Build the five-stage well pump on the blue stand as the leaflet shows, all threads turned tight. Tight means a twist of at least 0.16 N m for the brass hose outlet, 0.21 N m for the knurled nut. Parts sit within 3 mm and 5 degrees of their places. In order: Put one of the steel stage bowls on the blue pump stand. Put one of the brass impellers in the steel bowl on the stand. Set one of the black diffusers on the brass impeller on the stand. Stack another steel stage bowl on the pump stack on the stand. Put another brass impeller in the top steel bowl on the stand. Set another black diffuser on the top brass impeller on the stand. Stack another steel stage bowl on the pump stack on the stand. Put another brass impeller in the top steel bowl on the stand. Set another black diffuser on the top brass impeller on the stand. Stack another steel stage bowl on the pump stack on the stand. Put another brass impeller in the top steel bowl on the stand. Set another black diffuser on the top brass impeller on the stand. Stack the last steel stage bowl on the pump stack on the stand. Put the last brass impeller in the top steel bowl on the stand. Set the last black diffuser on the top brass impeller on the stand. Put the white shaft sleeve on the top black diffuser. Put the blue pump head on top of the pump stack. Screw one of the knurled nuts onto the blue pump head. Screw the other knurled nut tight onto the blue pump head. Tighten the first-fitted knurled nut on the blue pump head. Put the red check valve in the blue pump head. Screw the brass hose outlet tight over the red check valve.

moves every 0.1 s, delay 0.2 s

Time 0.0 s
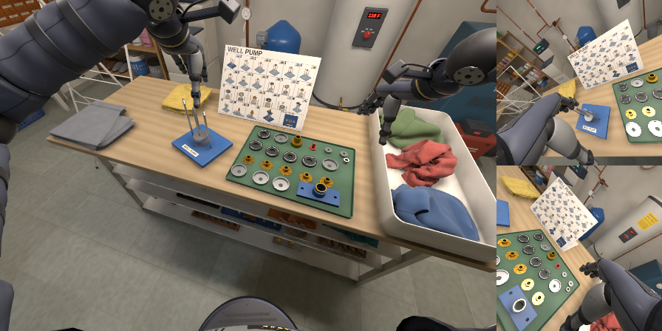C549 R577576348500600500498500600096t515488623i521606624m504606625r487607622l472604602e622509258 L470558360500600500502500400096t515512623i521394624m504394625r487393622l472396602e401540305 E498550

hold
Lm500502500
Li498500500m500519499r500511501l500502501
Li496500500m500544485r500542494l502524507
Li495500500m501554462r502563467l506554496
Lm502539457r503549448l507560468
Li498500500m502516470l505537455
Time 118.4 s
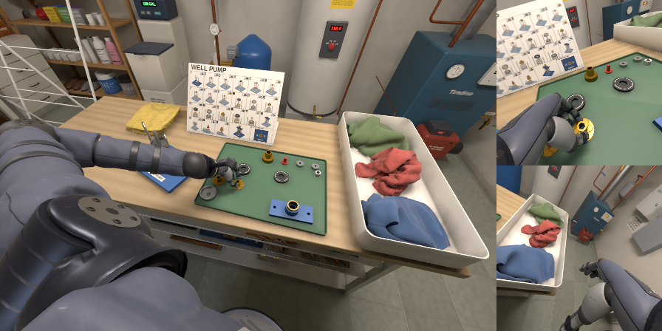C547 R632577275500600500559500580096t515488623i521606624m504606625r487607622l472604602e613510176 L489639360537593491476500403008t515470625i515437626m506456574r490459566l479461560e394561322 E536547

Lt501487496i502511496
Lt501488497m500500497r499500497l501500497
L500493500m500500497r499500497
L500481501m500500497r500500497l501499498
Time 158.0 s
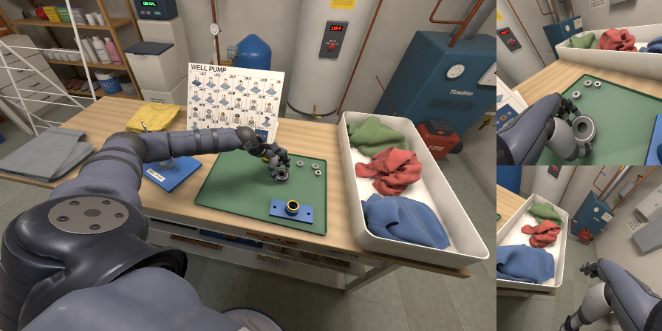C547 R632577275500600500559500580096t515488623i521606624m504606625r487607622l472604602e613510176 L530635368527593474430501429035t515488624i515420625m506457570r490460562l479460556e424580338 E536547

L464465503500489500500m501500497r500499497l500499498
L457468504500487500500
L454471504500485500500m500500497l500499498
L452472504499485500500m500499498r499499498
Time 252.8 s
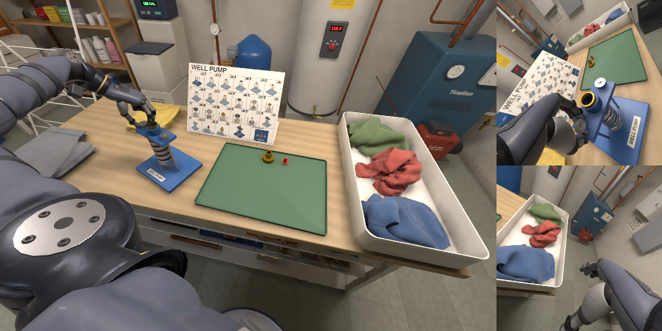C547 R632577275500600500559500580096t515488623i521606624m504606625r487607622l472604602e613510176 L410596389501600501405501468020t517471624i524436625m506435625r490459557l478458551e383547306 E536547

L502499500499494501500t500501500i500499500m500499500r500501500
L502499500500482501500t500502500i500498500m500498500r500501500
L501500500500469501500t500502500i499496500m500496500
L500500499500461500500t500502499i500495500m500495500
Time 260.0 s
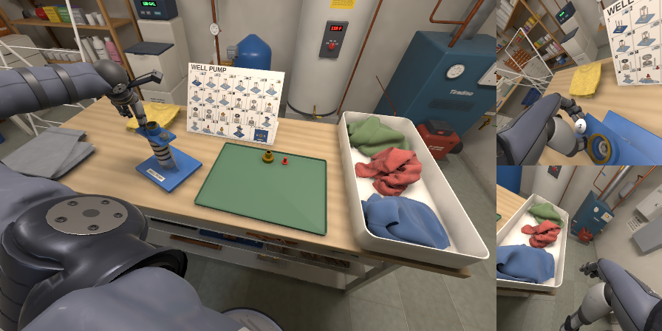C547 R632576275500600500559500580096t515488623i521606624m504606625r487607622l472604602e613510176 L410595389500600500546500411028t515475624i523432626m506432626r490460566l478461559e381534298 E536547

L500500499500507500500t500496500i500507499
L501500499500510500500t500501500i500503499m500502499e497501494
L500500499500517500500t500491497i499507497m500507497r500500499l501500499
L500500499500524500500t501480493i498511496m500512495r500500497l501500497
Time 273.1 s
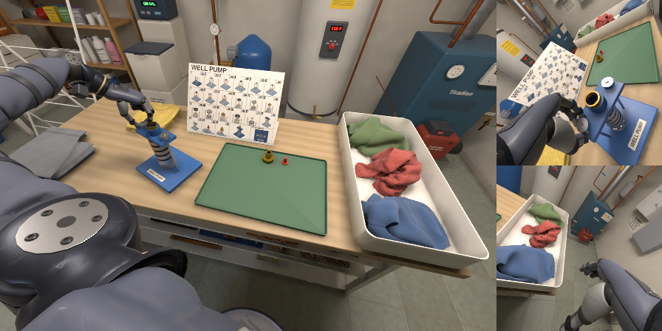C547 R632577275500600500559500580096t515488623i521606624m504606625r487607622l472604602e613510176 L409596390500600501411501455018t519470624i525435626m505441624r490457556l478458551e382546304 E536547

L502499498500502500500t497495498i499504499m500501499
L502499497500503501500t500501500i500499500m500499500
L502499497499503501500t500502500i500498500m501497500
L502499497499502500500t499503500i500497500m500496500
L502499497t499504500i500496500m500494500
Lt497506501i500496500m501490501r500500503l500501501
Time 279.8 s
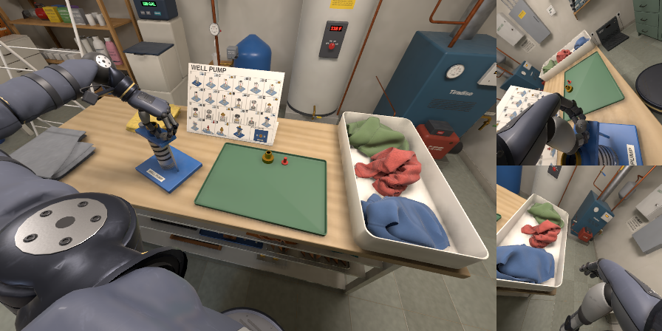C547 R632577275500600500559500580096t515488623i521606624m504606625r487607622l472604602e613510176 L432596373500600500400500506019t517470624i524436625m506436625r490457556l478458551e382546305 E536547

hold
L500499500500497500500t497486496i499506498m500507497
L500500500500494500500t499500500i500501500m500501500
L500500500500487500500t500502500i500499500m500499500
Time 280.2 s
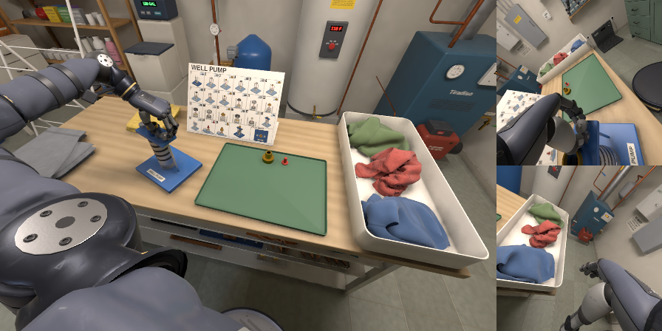C547 R632577275500600500559500580096t515488623i521606624m504606625r487607622l472604602e613510176 L432596373500600500400500510019t517470624i524436625m506436625r490457556l478458551e383547305 E536547

L500500500500479501500t500502500i500497500m500497500
L499500500500469501500t500502500i500496500m500496500
L499500500500462500500t500504500i500494500m500495500r500501502l500501501e489491470
L499499500501459500500t499504500r500500504l501503503
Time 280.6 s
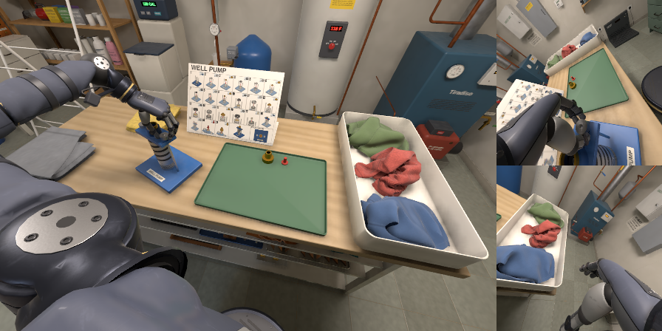C547 R632577275500600500559500580096t515488623i521606624m504606625r487607622l472604602e613510176 L432596374500600500400500490024t517473624i524435625m506434625r490457556l478458551e381545301 E536547

L500499500501458500500i500498500r500500504l500501504
L500500499500459500500t499501500r500501503l500501503
L501500499500462499500r500503504l500499504
L501499500501467499500r500502504
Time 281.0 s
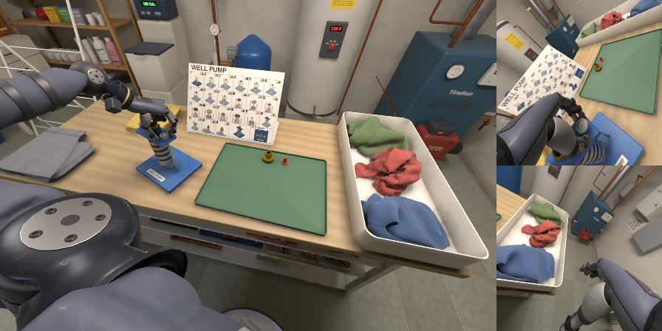C547 R632577275500600500559500580096t515488623i521606624m504606625r487607622l472604602e613510176 L432596374499600500423499436033t516477624i524429625m506429625r490457560l478460554e377539290 E536547

L501499501501480499500r500501503
Lr500500502l500500501
Lr500500502
hold
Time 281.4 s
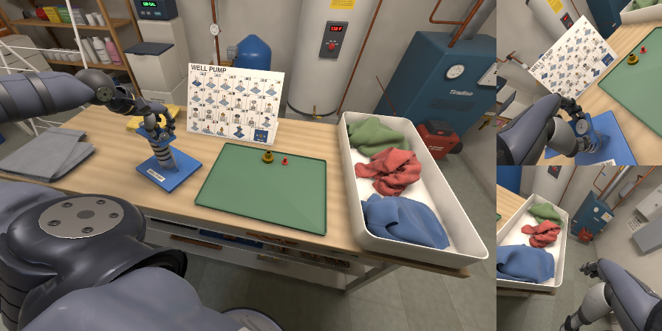C547 R632577275500600500559500580096t515488623i521606624m504606625r487607622l472604602e613510176 L432596374500600500458500409033t516478624i524429625m506429625r490460564l478460558e378530287 E536547

Ll501501501
hold
L500500499t499495500i499504500m500505500l501501501
L501500498
L501500498500501500500t500495500i500504500m500505500
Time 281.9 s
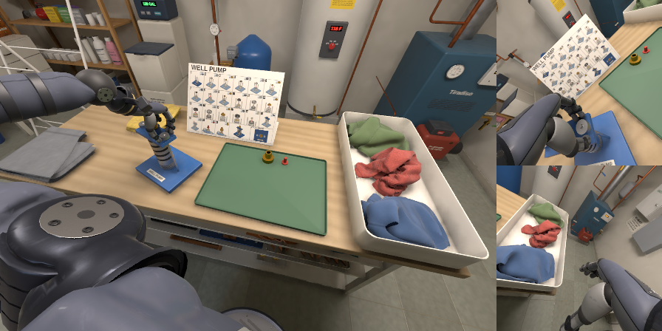C547 R632577275500600500559500580096t515488623i521606624m504606625r487607622l472604602e613510176 L432596374500600500459501409033t516478624i524429625m506429625r490460566l479460559e378530287 E536547

L500500499t500496500i500504500m500505500
L500500500500502500500t500495500i500504500m501500500
Lt500499500i499500500m500501500
L500500500500502500500t501488497i499504499m500506498r500500498l500500499
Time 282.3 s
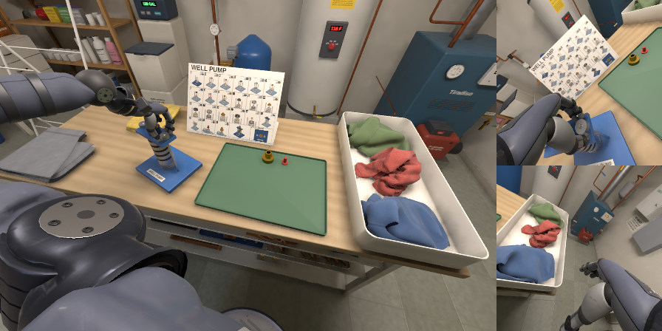C547 R632577275500600500559500580096t515488623i521606624m504606625r487607622l472604602e613510176 L432596373500600500458501409024t515473625i524434625m506434626r490460566l479461559e378530286 E536547

Lt502478492i499510497m499511495r500500497l500500497
L500500500500503500500t503475490i499512496m499513494r500500497
L500500500500504500500t502474491i498513496m499513495r500500497l501499497
L500500500500505500500t502478493i498511497m500511496r500500497
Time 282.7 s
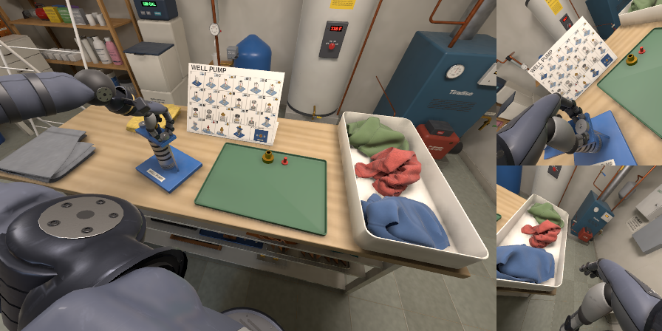C547 R632577275500600500559500580096t515488623i521606624m504606625r487607622l472604602e613510176 L432596373500600500456500410021t515471624i524435625m506435625r490460565l479461558e378530287 E536547

L500499500500507500500t501480493r500500497l501499498
L500500500500509500500m500510496r500500497l500500498
L501500500500510500500t500480493l500500498
L501500499500513500500t500477492i499512496m500511496r500499497l500500498
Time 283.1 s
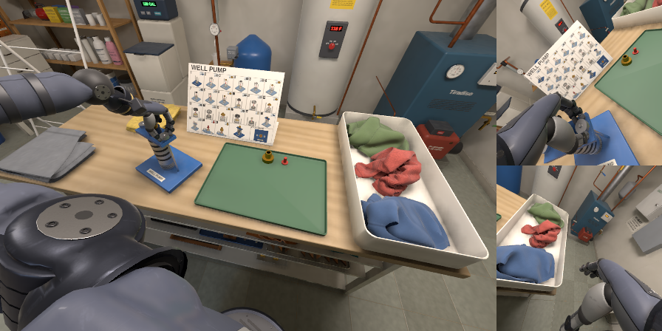C547 R632577275500600500559500580096t515488623i521606624m504606625r487607622l472604602e613510176 L432596373500600500449501414020t516470624i524435625m506436625r490460561l479460555e378531287 E536547

L501500500500516500500t499474490i498513496m500512495l500499498
L501500499500517500500t499472489i498515495m500514494
L501500499500517500500t497472489r500499499
L501500499499518500500l500499499
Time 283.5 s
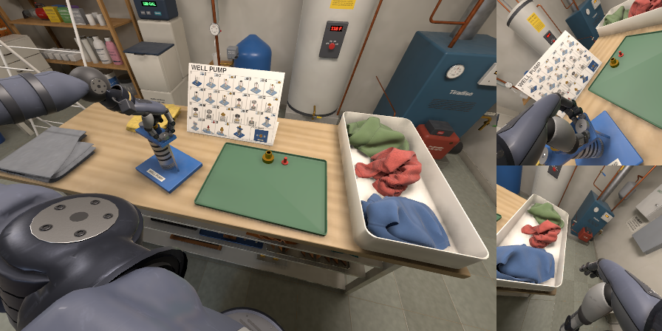C547 R632577275500600500559500580096t515488623i521606624m504606625r487607622l472604602e613510176 L432596373500600501436501423019t518470624i524435625m505436625r490460558l479460552e377535288 E536547

L501499499499518500500t496472489r499499499
L501500499500518500500
L501500499500517500500
L501499499500517501500t495472489m501512495r500498499
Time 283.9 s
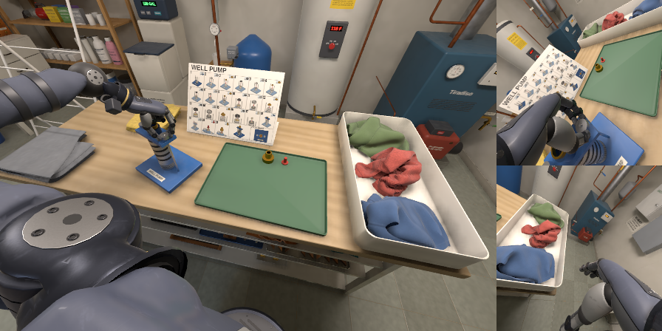C547 R632577275500600500559500580096t515488623i521606624m504606625r487607622l472604602e613510176 L432596373500600500419500441018t519470624i524436625m505437625r490459557l478458551e377539291 E536547

L501500499500518501500
L501500498500518500500
L501500498499518500500t494472489i498514496
L501500498499515500500
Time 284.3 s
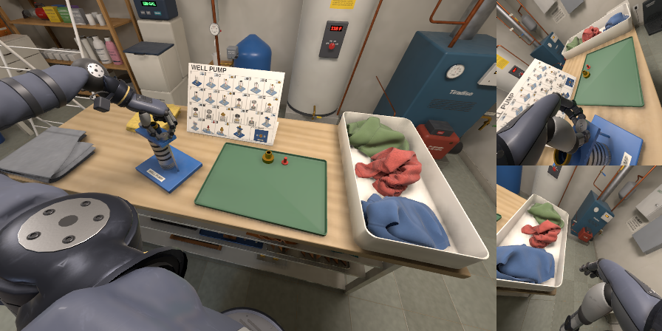C547 R632577275500600500559500580096t515488623i521606624m504606625r487607622l472604602e613510176 L432596374500600501406500466018t519470624i524436625m505437625r490457556l478458551e379543295 E536547

L501500499500511500500
L501500499500507500500t494472488i498513495m501513494
L501500498500506501500
L501500498500506501500
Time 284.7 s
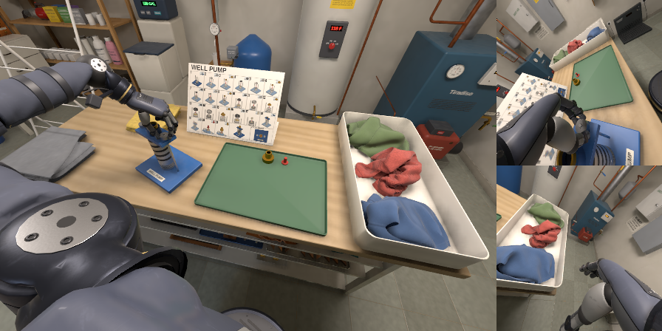C547 R632577275500600500559500580096t515488623i521606624m504606625r487607622l472604602e613510176 L432596373501600500401501487018t518470624i524436625m505437625r490457556l478458551e380545300 E536547

L500500499499506500500
L500499499499509500500t494471488i497511496
L500500499500513501500
L500500499500513500500
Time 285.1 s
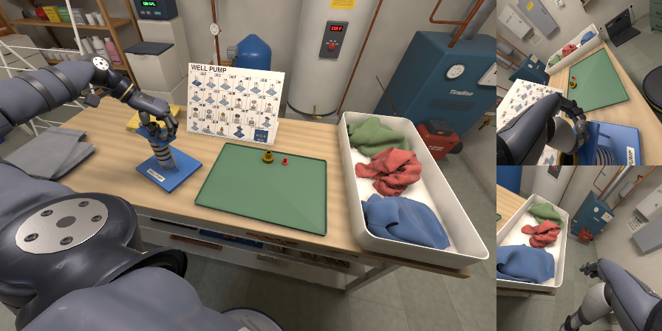C547 R632577275500600500559500580096t515488623i521606624m504606625r487607622l472604602e613510176 L432596373501600500400501495019t517470624i525437625m506436625r490457556l478458551e381545302 E536547

hold
hold
hold
L500500500500498501500t497485495i499506498m500508497
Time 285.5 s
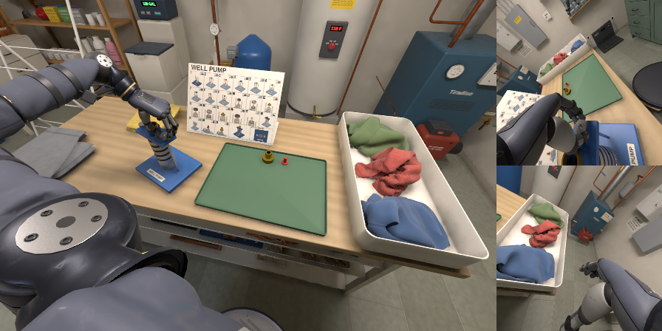C547 R632577275500600500559500580096t515488623i521606624m504606625r487607622l472604602e613510176 L432596373501600500400501510019t516470624i523437625m506436625r490457556l478458551e383546305 E536547

L501500501500494501500t501500500i500499500m500501500
L500500501500487500500t501502500i500498500m500499500
L500500501500479500500t500502500i500497500m500498500
L499500500500469500500t499502500i500496500m500496500
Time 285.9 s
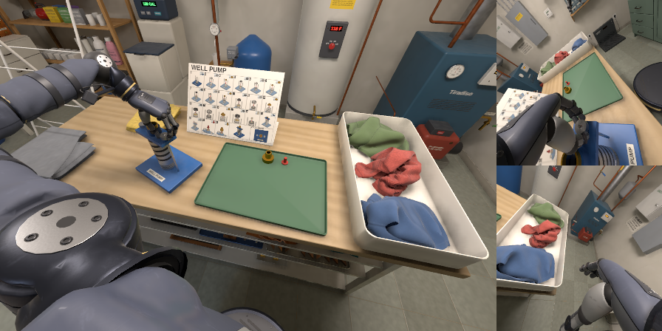C547 R632577275500600500559500580096t515488623i521606624m504606625r487607622l472604602e613510176 L432596373500600500400500506021t516471624i523436625m506435625r490457556l478458551e382546305 E536547

L499500500500462500500t499505500i500495500m500495500r500501502l500501501
L500499499500459500500m500497500r500504504l501503503e491486470
L501499499501459500500r500501505l500501504
L500500499501460500500t500501500r500501503l500501503
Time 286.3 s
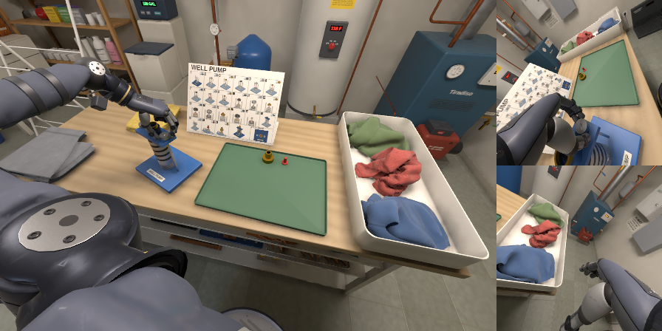C547 R632577275500600500559500580096t515488623i521606624m504606625r487607622l472604602e613510176 L432596374500600500404500471027t516474624i524432625m506431626r490457556l478458551e379542295 E536547

L500500500500463500500r500499504l501501505
L501499500500466499500
L501499500501478499500r500499503l501500504
Lr500500502
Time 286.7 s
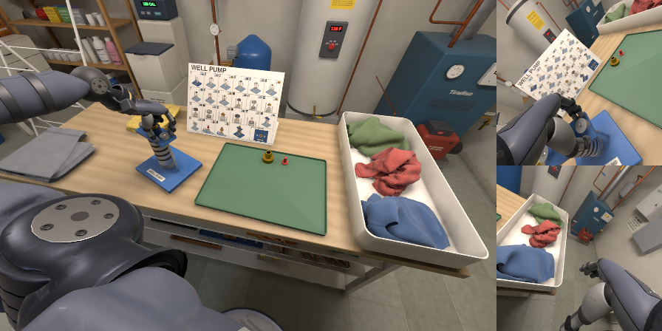C547 R632577275500600500559500580096t515488623i521606624m504606625r487607622l472604602e613510176 L432596373499600500437500422034t515478624i524429625m506429626r490459561l478460555e378533287 E536547

Lt500499500l500500501
Lr500501501
Lr500501501
hold
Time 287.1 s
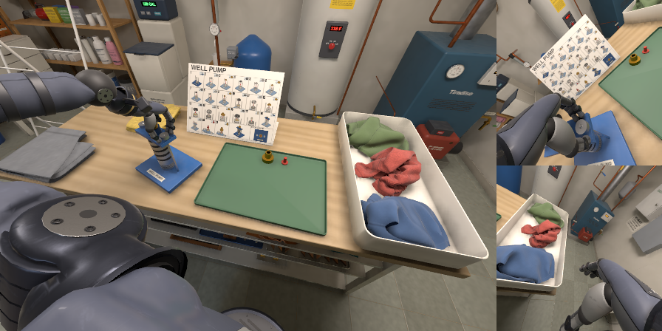C547 R632577275500600500559500580096t515488623i521606624m504606625r487607622l472604602e613510176 L432596373500600501459501409034t515478624i524429625m506429626r490459565l479461559e379528287 E536547

Lt500495500i500503501m500506500
hold
L500500500499501500500t500495500i500504500m500506500
Lt500496500i500506500m500506500
L500500500500501500500t499501500i500506500m500501500
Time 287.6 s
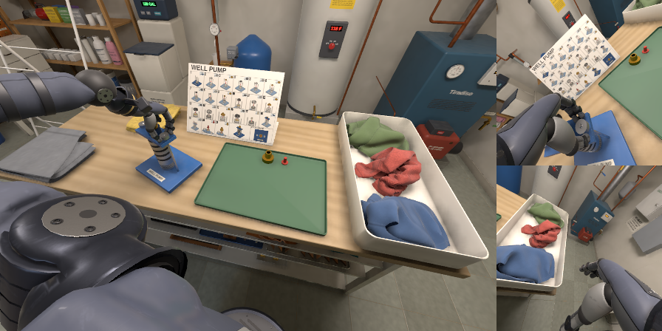C547 R632577275500600500559500580096t515488623i521606624m504606625r487607622l472604602e613510176 L432596373500600501459501409026t515474624i524431626m506434626r490460566l479461560e379528287 E536547

L500500500500502500500i500506500m500500499
L500500499500502500500t500489497i499504498m500507497r500500499l500500499
L500500499500502500500t502478493i498509496m499512495r500500497l500500497
L500500499500503500500t503470490i498514495m499515494l501500497
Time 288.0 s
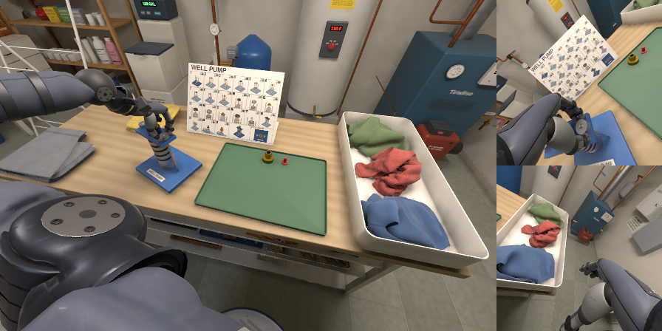C547 R632577275500600500559500580096t515488623i521606624m504606625r487607622l472604602e613510176 L432596373500600500457500409024t515474625i524435626m506435626r490460566l479461560e379529287 E536547

L500500499500504500500t503476492i499512496m499513495r500500497l501499497
L501499499500505500500r500500497l501499497
L501500500500506500500i498513496
L501500499500508500500t502474490i497514495m500514494r500500497l500500498
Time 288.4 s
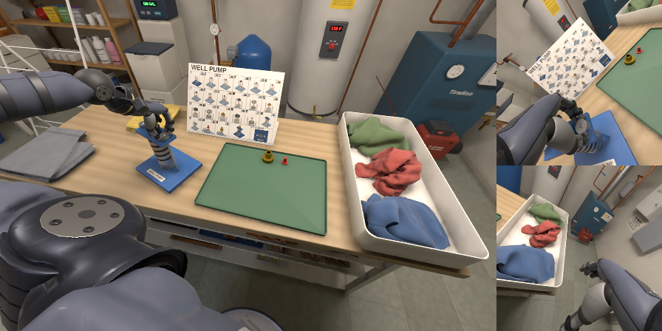C547 R632577275500600500559500580096t515488623i521606624m504606625r487607622l472604602e613510176 L432596373500600500453500412019t515471624i524436625m506437625r490460563l479461556e378529287 E536547

L501500499500510500500t502472489i497515495m500514494l500500498
L501500499500513500500r500499497l500500498
L501500499500516500500l500499498
L501500499500517500500t499472489
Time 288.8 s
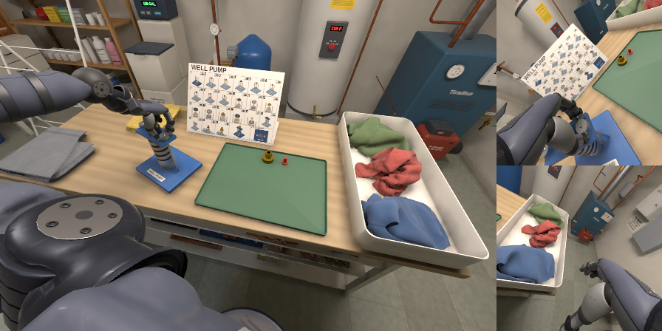C547 R632577275500600500559500580096t515488623i521606624m504606625r487607622l472604602e613510176 L432596374500600500444500417019t517471624i523436625m506438625r490460559l479460553e378532287 E536547

L502500498500518500500r499499499l500499499
L502500498500518500500t496473489i499517494m500512494l500499499
L501500498499518500500
L501500498499516500500t495473489r500499499
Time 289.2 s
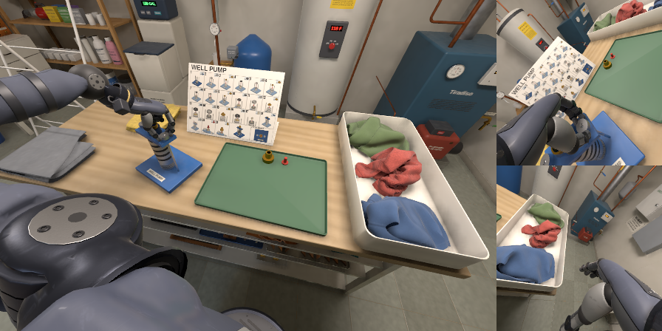C547 R632577275500600500559500580096t515488623i521606624m504606625r487607622l472604602e613510176 L432596374500600501426500433019t520471624i523435626m506439625r490459557l478459551e378536289 E536547

L502499497500512500500
L502499497500508500500t493473490
L501499498500507500500
L501499498499507500500
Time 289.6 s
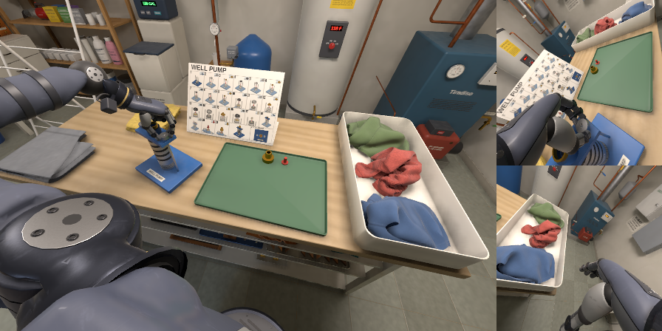C547 R632577275500600500559500580096t515488623i521606624m504606625r487607622l472604602e613510176 L432596374500600500414500449018t520470624i525436625m505439625r490458556l478458551e378540292 E536547

L501499498499506500500t492473489i497515494
L501499498500506500500
L501499497500507500500
L501499497500507500500
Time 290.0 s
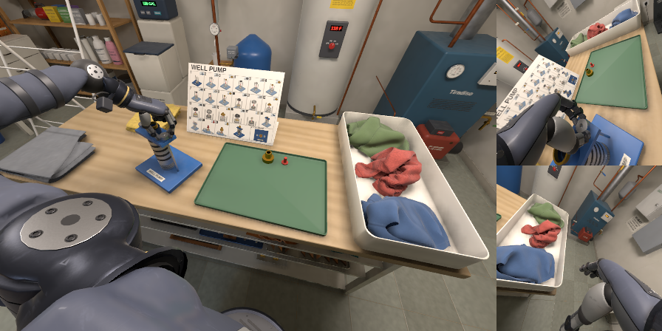C547 R632577275500600500559500580096t515488623i521606624m504606625r487607622l472604602e613510176 L432596374500600500410500457018t519470624i525436625m505439625r490457556l478458551e378541294 E536547

L501499498500506500500
L501499498500506500500
L501499498500507500500t493473489i497515495
L501499498500509500500
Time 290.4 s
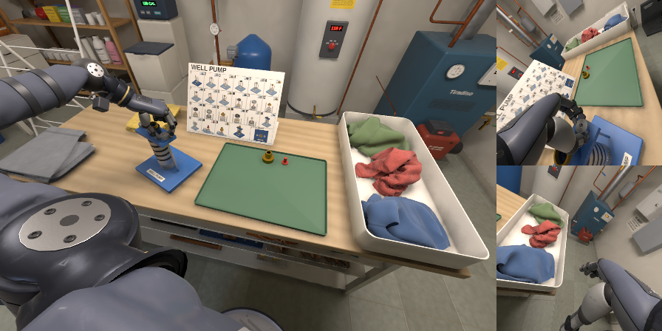C547 R632577275500600500559500580096t515488623i521606624m504606625r487607622l472604602e613510176 L432596373500600501406501465018t517470624i524436625m505438625r490457556l478458551e379542295 E536547

L501499498499513500500
L501499498499517500500
L501499498500518500500
L501499498500516500500
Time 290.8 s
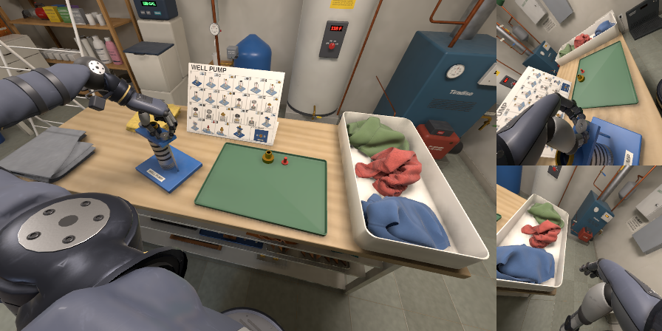C547 R632577275500600500559500580096t515488623i521606624m504606625r487607622l472604602e613510176 L432596374500600500403501478018t516470624i524435625m505438625r490457556l478458551e380543298 E536547

L501499498500512501500
L501499498500508501500
L500499498499507500500
L500499498499507500500
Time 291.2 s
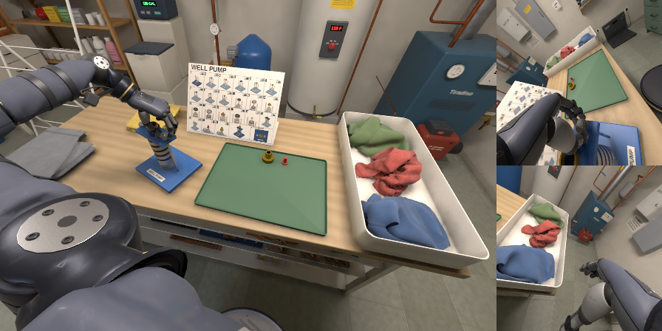C547 R632577275500600500559500580096t515488623i521606624m504606625r487607622l472604602e613510176 L432596373500600501400500499018t516470624i524435625m505438625r490457556l478458551e382545303 E536547

L500499498500507500500
L500499498500505500500t493474489
hold
hold
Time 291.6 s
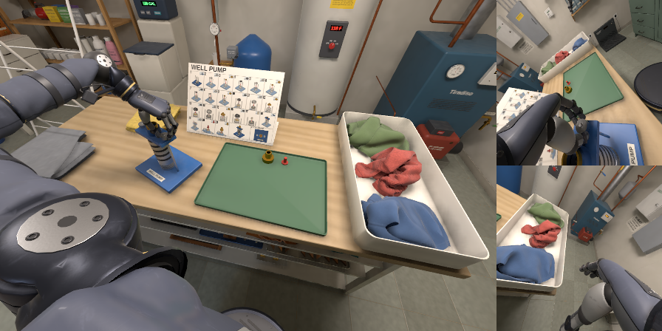C547 R632577275500600500559500580096t515488623i521606624m504606625r487607622l472604602e613510176 L432596373500600500400500508018t516470624i524435625m505438625r490457556l478458551e382546305 E536547

L500499498500498501500t497485495i499509498m500508497
L500499499500494501500t501498500i500501500m500501500
L500499499500487500500t501501500i500499500m500499500
L500500499500479500500t501502500i500497500m500497500
